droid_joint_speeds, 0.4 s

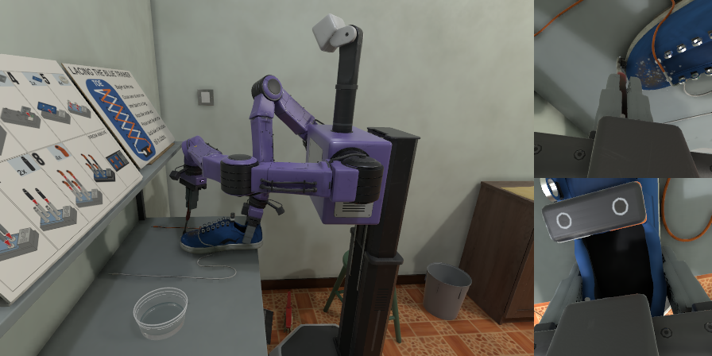R joints 137 -8 38 130 -92 -33 138, 348 -43 41, 28 1 -96, 1 -100 -1, 73. L joints 90 1 89 66 -63 -105 -34, 551 -72 146, 12 0 -99, -74 67 -9, 9. Torso joints 739. Base. Camera 321 885 567, -4 -95 -31, -100 4 2

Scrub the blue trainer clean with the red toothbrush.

[0.01, 0.00, 0.00, 0.00, 0.01, 0.00, 0.00, 0.33, 0.07, 0.40, -0.09, 0.42, -0.16, 0.39, 1.25, 1.00, -0.001, 0.000, 0.000, 0.000]
